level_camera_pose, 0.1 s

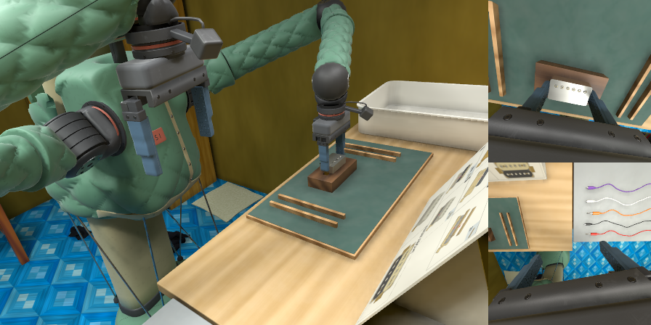R -109 186 448, 0 100 0, -47 0 -88, 110. L 174 448 856, 0 100 0, -65 0 -76, 71. Camera 515, -6 45 89, 99 13 0
R473547362500600500453500412110 L544612464500600500435500424071

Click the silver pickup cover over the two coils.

L544613464500600500435500424061
